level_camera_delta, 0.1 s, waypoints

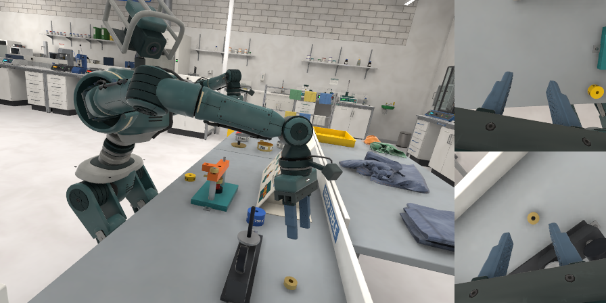R 189 298 504, 19 97 -16, -64 0 -76, 51. L 60 213 1252, 15 99 -8, -47 0 -88, 48. Base. Camera 448, 3 28 96, 99 -11 0

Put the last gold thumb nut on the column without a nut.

R505565495500499499500 L500500500499500499500 B500500500
